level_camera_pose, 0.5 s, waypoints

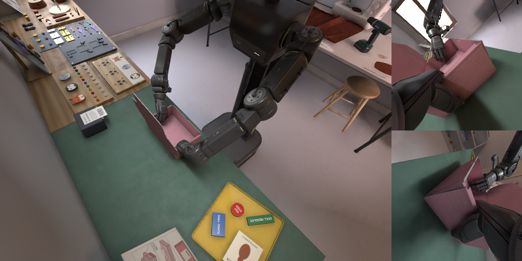R -168 828 631, -40 88 -24, 54 2 -84, 5, tips 9 33 104, 18 50 104, 4 51 104, -10 52 102, -23 53 91. L -23 827 436, -6 100 7, 59 9 -80, 3, tips 14 -33 103, 19 -48 105, 4 -48 104, -10 -49 101, -24 -49 92. Base. Camera 1629, 3 83 56, 100 -4 0
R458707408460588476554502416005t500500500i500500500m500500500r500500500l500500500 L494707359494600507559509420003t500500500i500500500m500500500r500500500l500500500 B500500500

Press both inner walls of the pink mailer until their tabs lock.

R458707408460588475555501416000t504517493i499495498m500496499r500497500 L495706360473595483560503420000t499484494i498508497m501508496r500501500l501502500
